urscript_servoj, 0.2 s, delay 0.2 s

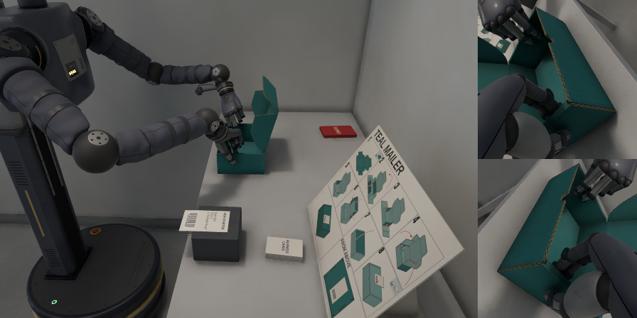R joints 57 30 -73 84 72 -44 -46, 596 -39 804, 37 -1 -93, 7 100 2, 6, tips 15 36 124, 23 57 125, 6 58 125, -10 42 57, -22 41 51. L joints 35 35 -34 85 74 -65 -74, 594 190 805, 37 0 -93, -6 100 -3, 5, tips 15 -37 123, 23 -57 124, 6 -58 124, -10 -42 56, -22 -42 51. Torso joints 671. Base. Camera 663 -1011 1380, -4 86 -51, 100 4 -1
servoj([1.0017, 0.5200, -1.2776, 1.4673, 1.2538, -0.7708, -0.8112]) # right
rq_move(238) # right
set_thumb([0.015, 0.036, 0.124]) # right
set_index([0.023, 0.057, 0.125]) # right
set_middle([0.006, 0.058, 0.125]) # right
set_ring([-0.010, 0.042, 0.057]) # right
set_little([-0.022, 0.041, 0.051]) # right
servoj([0.6075, 0.6161, -0.5850, 1.4807, 1.2868, -1.1277, -1.2955]) # left
rq_move(242) # left
set_thumb([0.015, -0.037, 0.123]) # left
set_index([0.023, -0.057, 0.124]) # left
set_middle([0.006, -0.058, 0.124]) # left
set_ring([-0.010, -0.042, 0.056]) # left
set_little([-0.022, -0.042, 0.051]) # left
set_torso([0.671])
set_base([0.000, 0.000, 0.0000])

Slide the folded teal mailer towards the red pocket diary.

servoj([1.0048, 0.4974, -1.2746, 1.4381, 1.2588, -0.7646, -0.8242]) # right
rq_move(255) # right
set_thumb([0.016, 0.045, 0.121]) # right
set_index([0.022, 0.057, 0.124]) # right
set_middle([0.006, 0.054, 0.123]) # right
set_ring([-0.011, 0.042, 0.056]) # right
set_little([-0.022, 0.042, 0.051]) # right
servoj([0.6193, 0.6123, -0.5828, 1.4532, 1.2950, -1.1312, -1.3158]) # left
rq_move(255) # left
set_thumb([0.017, -0.053, 0.118]) # left
set_index([0.022, -0.050, 0.122]) # left
set_middle([0.006, -0.051, 0.122]) # left
set_ring([-0.010, -0.044, 0.055]) # left
set_base([0.000, 0.000, 0.0002])
